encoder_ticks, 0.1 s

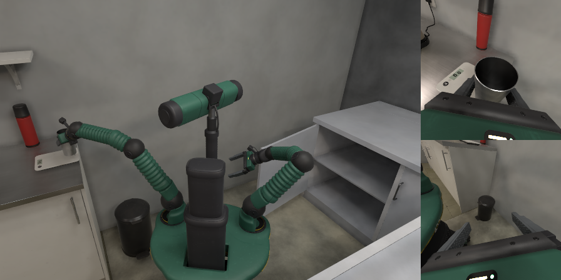R joints 96 37 95 130 29 46 55, 394 -71 403, 18 83 -53, 94 3 35, 110. L joints 95 23 21 66 21 41 145, 261 825 589, 50 67 -55, 80 -59 0, 68. Torso joints 360. Base. Camera -944 -112 1292, 88 11 -47, 12 -99 0
3136,2465,3129,3525,2377,2575,2678,110,3129,2310,2287,2802,2283,2518,3698,68,360,0,0,2048

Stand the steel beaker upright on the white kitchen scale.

3136,2465,3129,3525,2377,2575,2678,110,3068,2415,2245,2648,2233,2547,3747,59,360,0,0,2048
